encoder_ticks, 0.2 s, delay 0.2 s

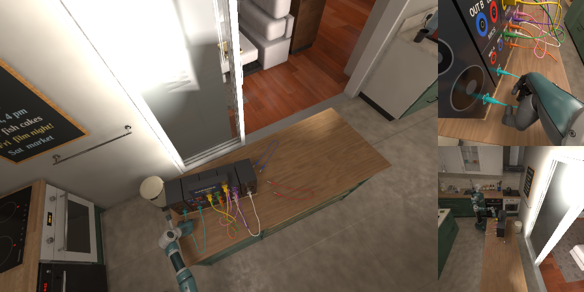R joints 85 40 -91 87 -129 73 -47, 697 -159 951, 39 40 -83, 41 -88 -24, 14, tips 17 27 107, 17 68 108, 6 44 75, -10 40 66, -21 39 60. Torso joints 682. Base. Camera 532 -596 2213, 49 23 -84, 22 -97 -14
3014,2503,1013,3041,582,2884,1514,14,17,27,107,17,68,108,6,44,75,-10,40,66,-21,39,60,682,0,0,2048

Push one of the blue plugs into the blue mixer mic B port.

3042,2507,1026,3049,606,2913,1498,14,17,27,107,17,67,107,7,43,74,-10,40,66,-21,39,60,682,0,0,2048
